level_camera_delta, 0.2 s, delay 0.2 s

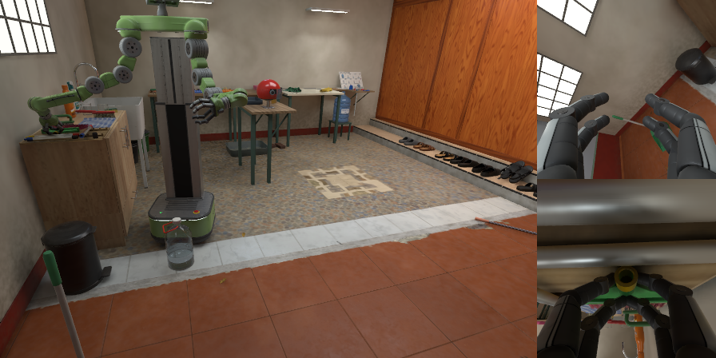R -1324 489 1863, -19 77 61, -95 0 -30, 21, tips 18 -18 145, 18 19 145, -18 5 145, -18 -5 145. L -355 290 1486, -84 27 -46, -3 84 54, 50, tips 18 33 147, 18 -33 147, -18 -33 147, -18 33 147. Base. Camera 1347, 1 39 92, 100 -2 0

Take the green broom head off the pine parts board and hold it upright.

R499476505488500497485t500525488i500464481m500468477r500532477 L500500500500500500501t500500500i500500500m500500500r500500500 B500500500
